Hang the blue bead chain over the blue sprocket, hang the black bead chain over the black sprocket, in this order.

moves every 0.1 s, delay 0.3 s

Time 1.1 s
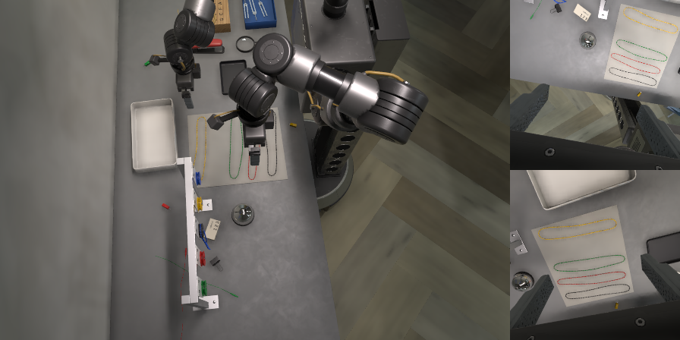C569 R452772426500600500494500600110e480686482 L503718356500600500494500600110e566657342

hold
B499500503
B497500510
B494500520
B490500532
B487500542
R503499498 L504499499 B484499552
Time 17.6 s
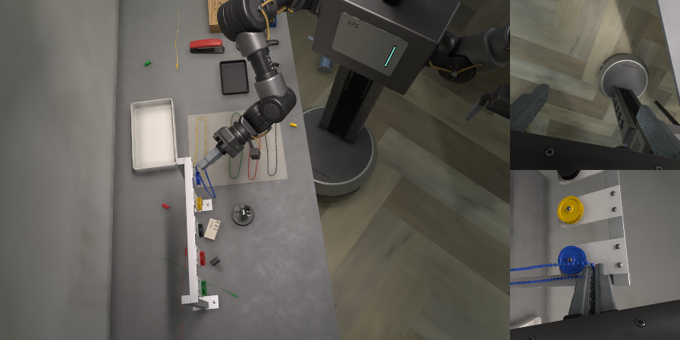C569 R465756353423526441480403484003e496693429 L651718364500600500415500552110e698657408

R502503480506498505500
R502505480509497507500e501514491
R501510483512495509500e494520493
R499517489514495511500e494521493
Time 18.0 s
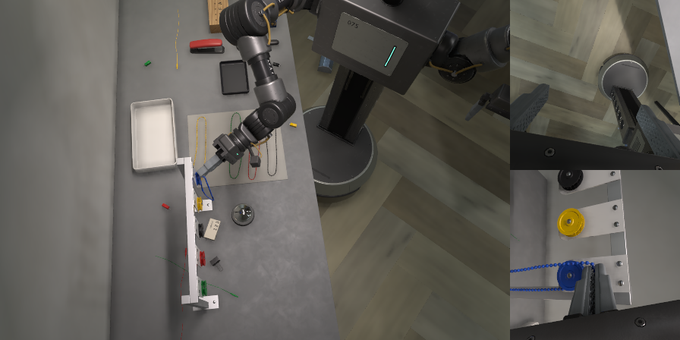C569 R465756346423526441482403481003e499696425 L651718364500600500415500552110e698657408

R498522494515494512500e494521494
R499522498515495512500e496519494
R499520500514496510500e494518496
R500516500512496508500e495515497
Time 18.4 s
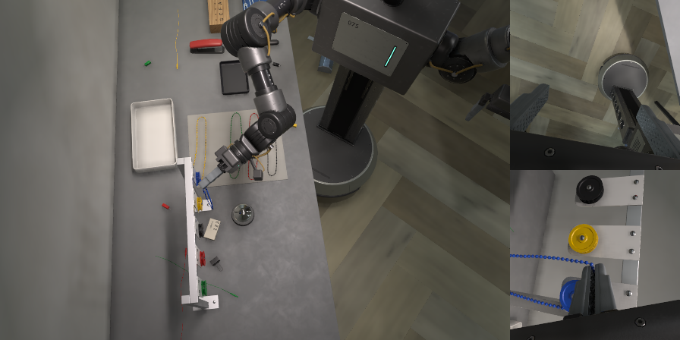C569 R466760340423526441494406466003e498702423 L651718364500600500415500552110e698657408

R500510500507497505500e495510499
R500504501
hold
hold
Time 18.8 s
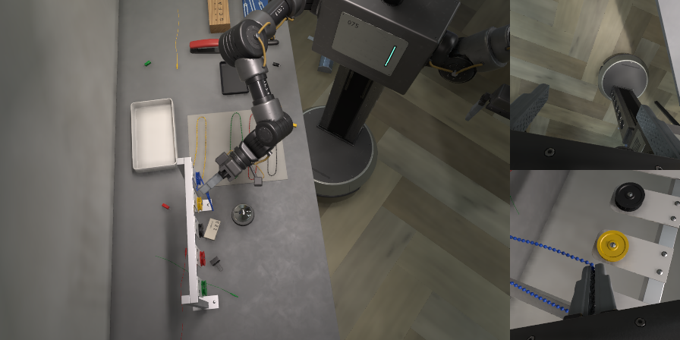C569 R465768339423526441511415448003e496709421 L651718364500600500415500552110e699657408

R500500500
hold
hold
hold
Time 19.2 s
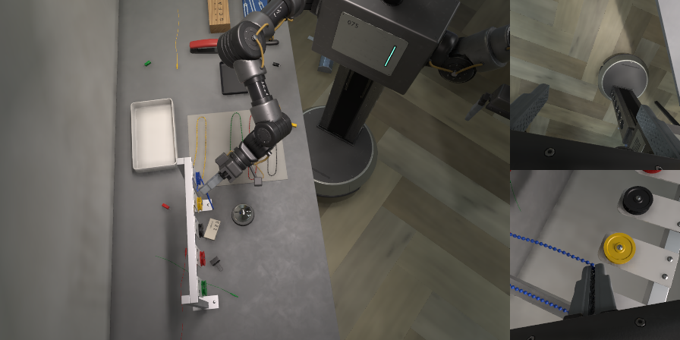C569 R465769339424526441513416447003e495710421 L651718364500600500415500552110e699657408

hold
hold
hold
hold
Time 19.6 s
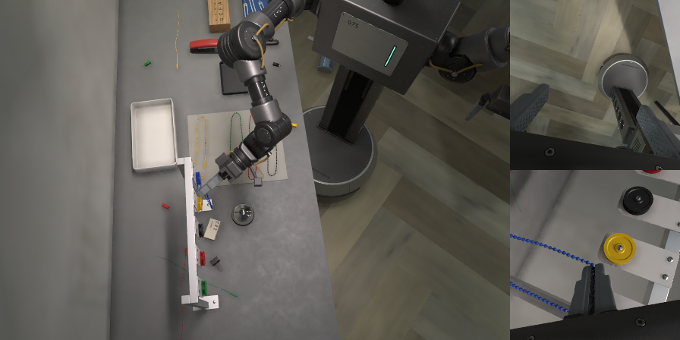C569 R465769339424526441513416447003e495710421 L651718364500600500415500552110e699657408

hold
hold
hold
hold
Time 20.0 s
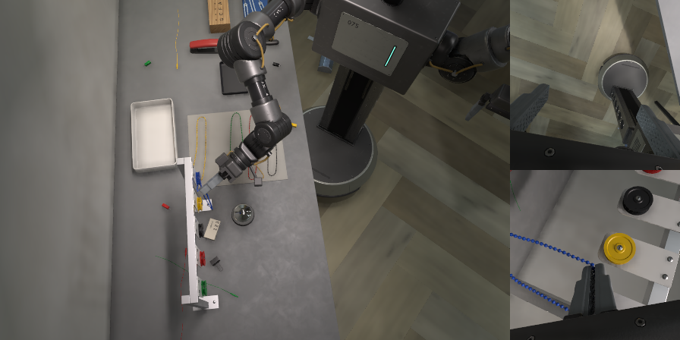C569 R465769339424526441513416447003e495710421 L651718364500600500415500552110e699657408

hold
hold
hold
hold
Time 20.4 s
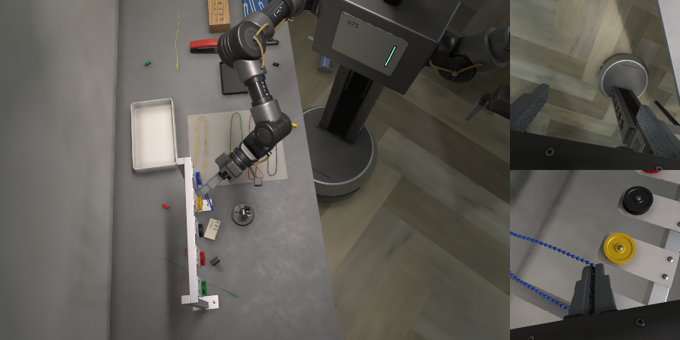C569 R465769339424526441513416447003e495710421 L651718364500600500415500552110e699657408

hold
hold
hold
hold
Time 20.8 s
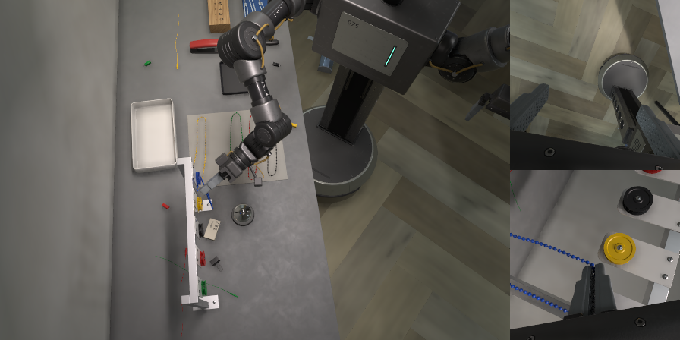C569 R465769339424526441513416447003e495710421 L651718364500600500415500552110e699657408

hold
hold
hold
hold
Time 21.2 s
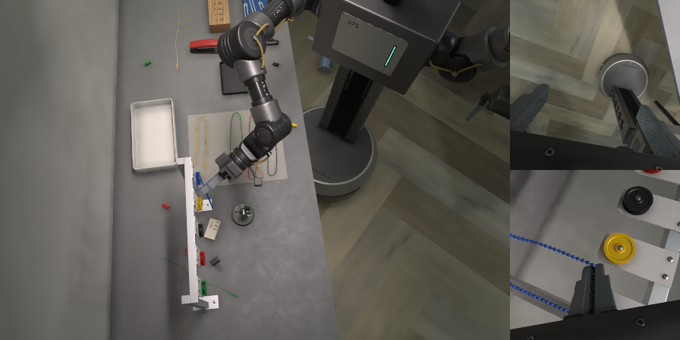C569 R465769339424526441513416447003e495710421 L651718364500600500415500552110e699657408

hold
hold
hold
hold
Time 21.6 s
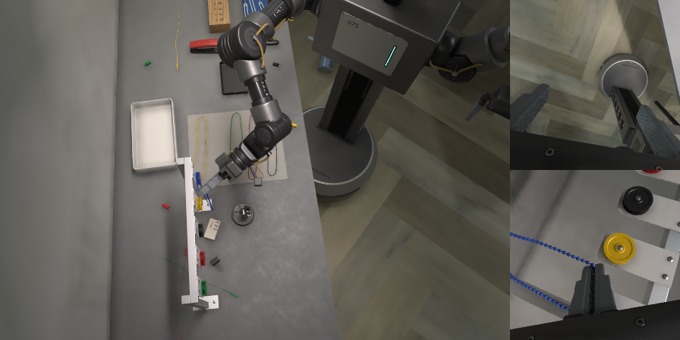C569 R465769339424526441513416447003e495710421 L651718364500600500415500552110e699657408

hold
hold
hold
hold
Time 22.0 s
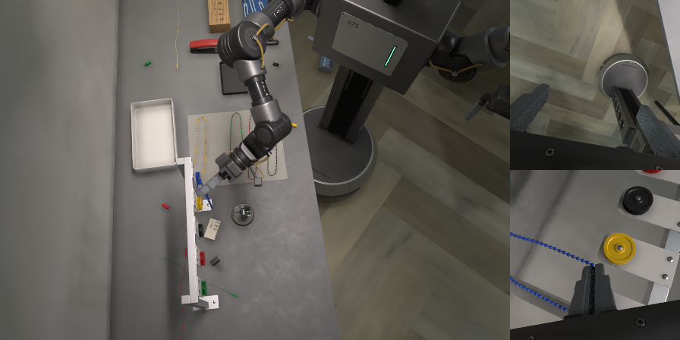C569 R465769339424526441513416447003e495710421 L651718364500600500415500552110e699657408

hold
hold
hold
hold
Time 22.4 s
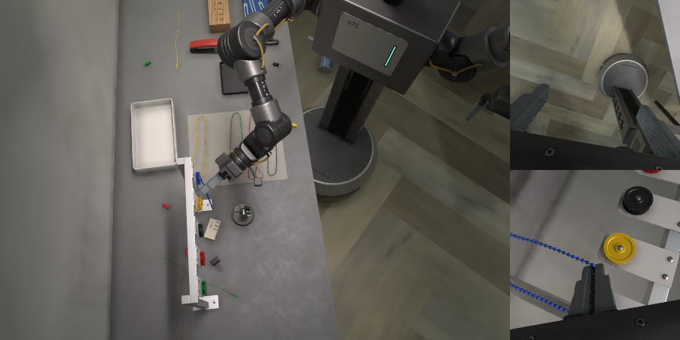C569 R465769339424526441513416447003e495710421 L651718364500600500415500552110e699657408

hold
hold
hold
hold
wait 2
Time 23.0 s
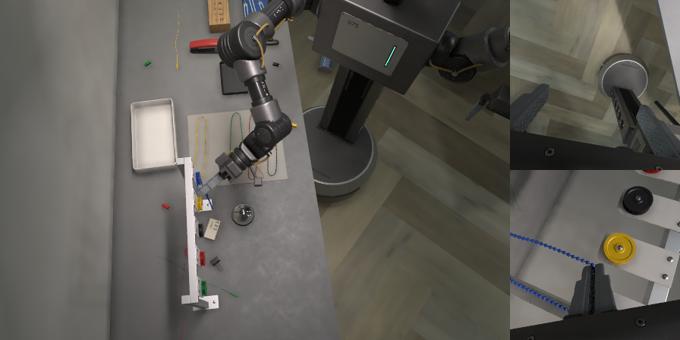C569 R465769339424526441513416447003e495710421 L651718364500600500415500552110e699657408

hold
hold
hold
hold
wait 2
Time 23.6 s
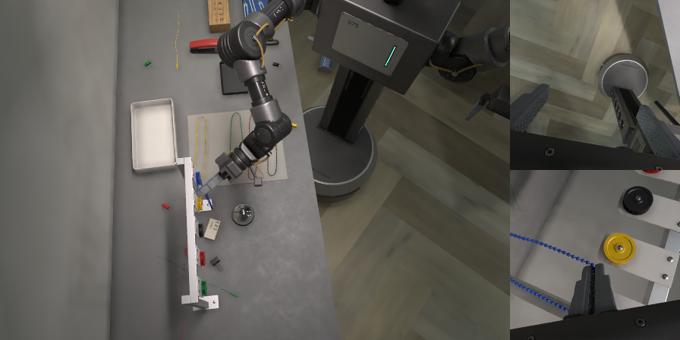C569 R465769339424526441513416447003e495710421 L651718364500600500415500552110e699657408

hold
R500500500500500500515
hold
hold
hold
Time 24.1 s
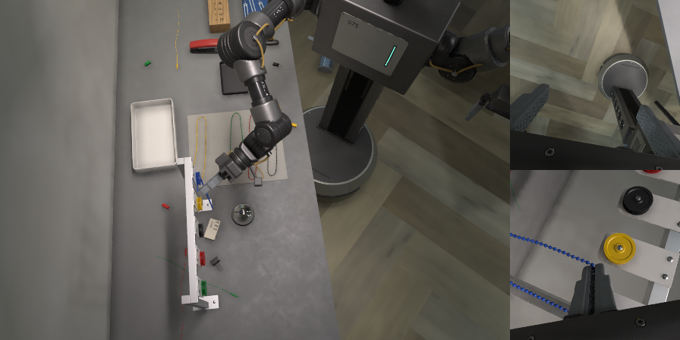C569 R465769339424526441513416447003e495710421 L651718364500600500415500552110e699657408

R503500501
R509502504
R517506508501499500506
R522511513504496501500
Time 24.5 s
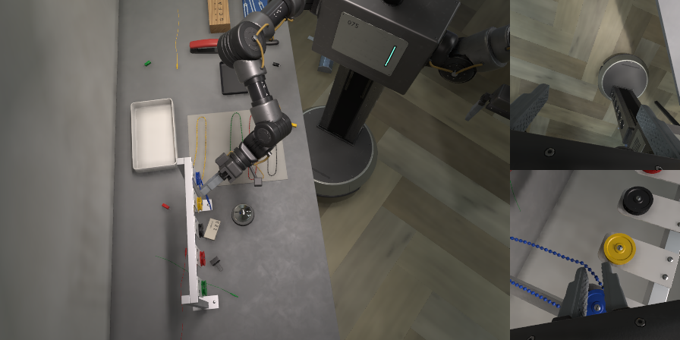C569 R465769339424526441513416447018e495710421 L651718364500600500415500552110e699657408

R524517517508492501500
R521522520512487501500
R517525521515484501500
R515527522517482501500
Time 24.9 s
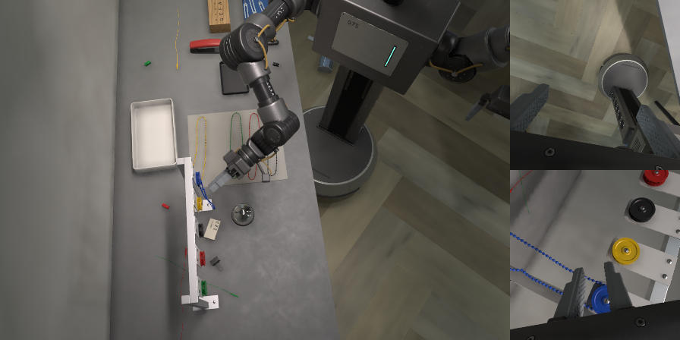C569 R474774344427529438517420443024e496710420 L651718364500600500415500552110e699657408

R515527522517482500500e466503526
R517526521517482500500e461512529
R516526520516482500500e466510528
R516526520516482501500e475506523
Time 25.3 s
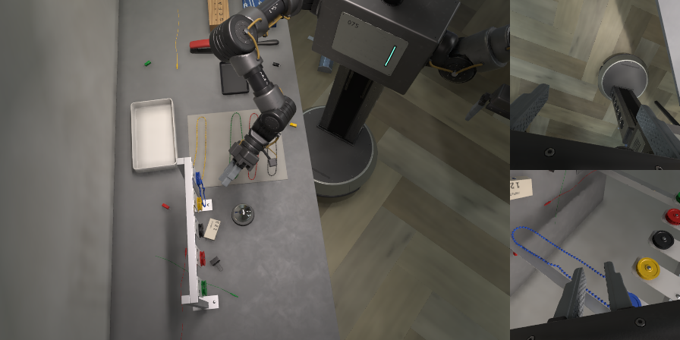C569 R480783351440540431531432434024e490709425 L651718364500600500415500552110e699657408

R517525521516482501500e477508522
R518526521517482501500e476513523
R516526521517482500500e479515520
R516527521517482500500e485510516
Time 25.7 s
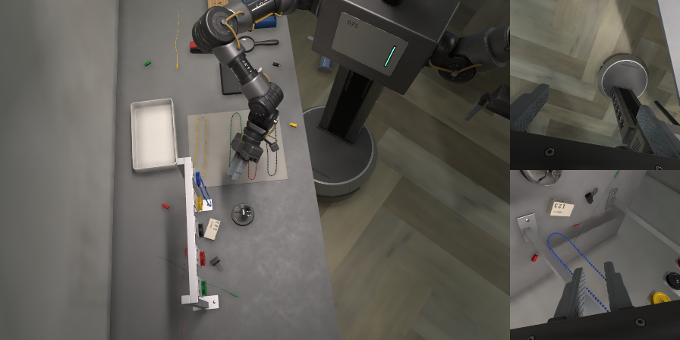C569 R486793360457556429549448430024e477712435 L651718364500600500415500552110e698657408

R517526521516482500500e491506510
R517526521516482501500e494503507
R517526521516482501500
R516526521517482501500
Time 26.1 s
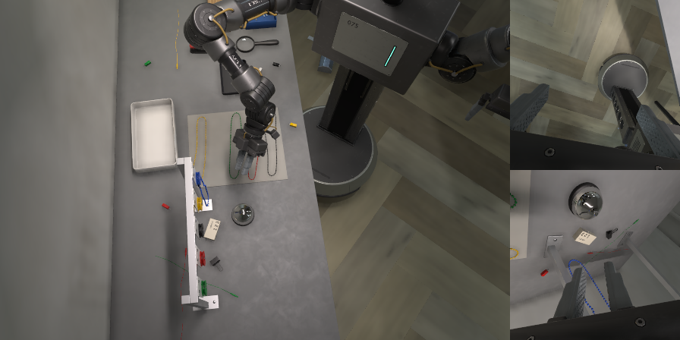C569 R494805370475573437568467435024e468717443 L651718364500600500415500552110e698657408

R516526521517482501500
R516526520517482500500
R517526520516483500500
R517526521516483501500e503517491
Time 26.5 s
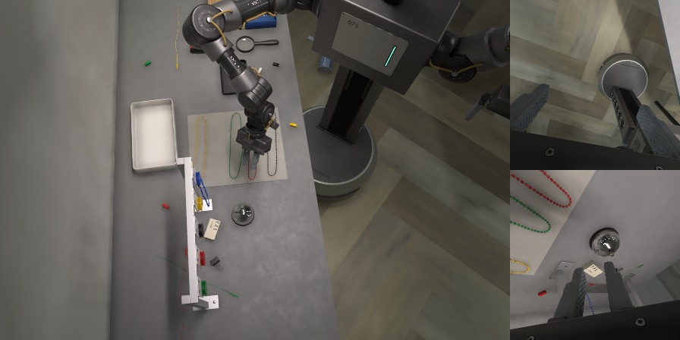C569 R500816378488586450584482449024e468719443 L651718364500600500415500552110e699657408

R517525521516483501500
R516526521517482501500
R517526521517482501500
R517526521516482501500
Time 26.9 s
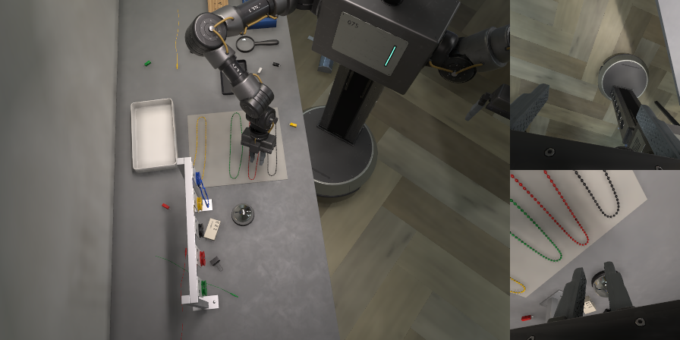C569 R506825386496594467594492465024e469723440 L651718364500600500415500552110e699657408

R516524520515484501500
R513520516513486501500e514518484
R509514512510490500500e508519491
R504507506
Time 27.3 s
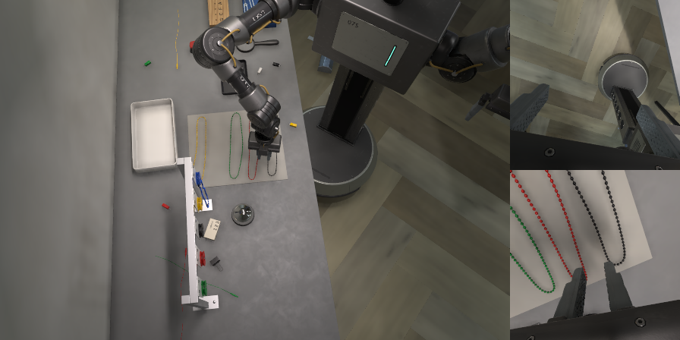C569 R514837395500600491600499492024e476730431 L651718364500600500415500552110e699656407

R501502502
hold
hold
R501506500
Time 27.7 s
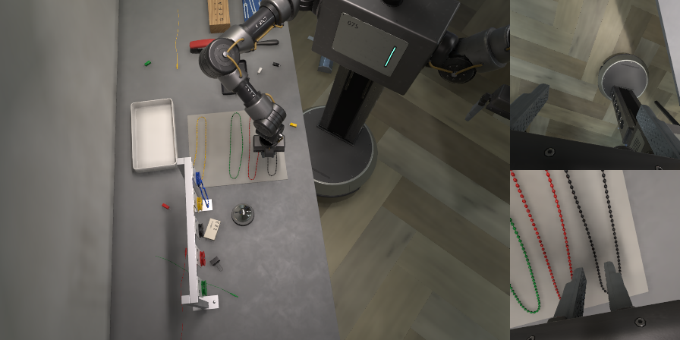C569 R516841398500600500600500501024e478735429 L651718364500600500415500552110e698657408

R501514500
R501520500
R501522500
R501519500
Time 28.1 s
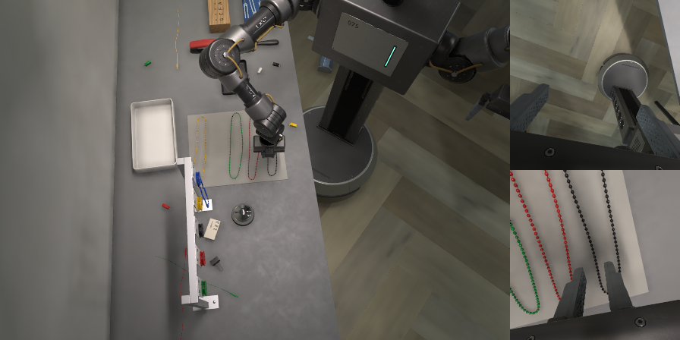C569 R517844398500600500600500501024e478737429 L651718364500600500415500552110e698657408

R501514501500500501476
R500507500
hold
R499501500
